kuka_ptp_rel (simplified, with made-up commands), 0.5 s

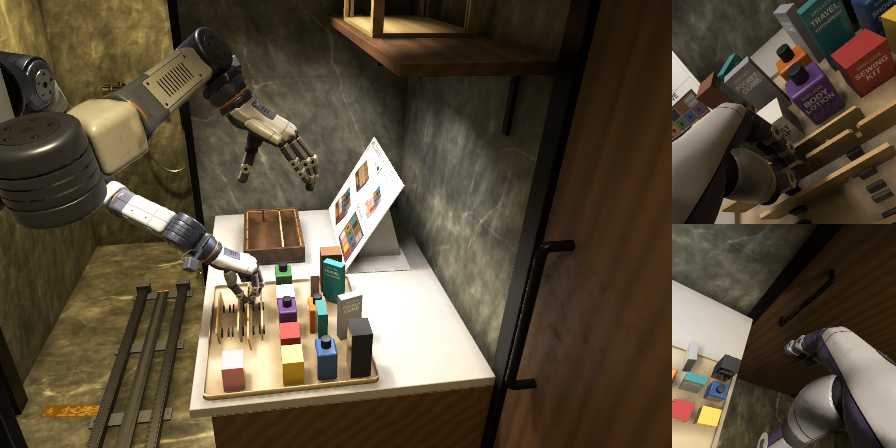R joints 92 4 -79 84 -126 93 -104, 587 91 446, 0 0 -100, 100 0 0, 96, tips 15 -12 123, 21 106 124, 4 106 125, -13 107 122, -28 104 102. L joints -6 32 -25 107 -9 -55 55, 470 266 59, 14 3 -99, -96 -22 -14, 0, tips 15 -39 124, 24 -54 126, 6 -54 126, -10 -40 63, -21 -39 57. Torso joints 906. Base. Camera 743 -685 772, -6 88 -47, 100 8 1

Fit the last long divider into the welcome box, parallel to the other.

R: PTP_REL {A1 0.03, A2 -0.05, A3 0.01, A4 -0.03, A5 0.01, A6 0.03, A7 0.00}
L: PTP_REL {A1 -3.33, A2 10.95, A3 6.49, A4 6.57, A5 11.17, A6 -0.34, A7 -1.14}
L: GRIP(0.0)
L: SET_ring({ring_x 0.1, ring_y -0.4, ring_z -1.3})
L: SET_little({little_x -0.6, little_y -1.1, little_z -3.1})
